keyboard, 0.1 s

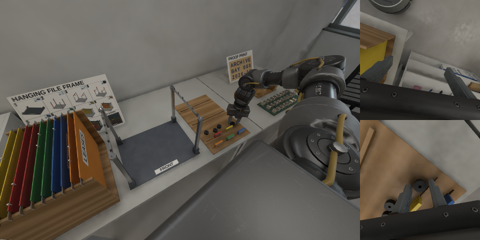R 321 622 562, 0 100 0, 99 0 -16, 36. L -569 339 -70, 0 100 0, -79 0 -62, 110. Base. Head -38 47. Camera 642, 0 73 68, 100 0 0

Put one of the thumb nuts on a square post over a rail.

R> x36
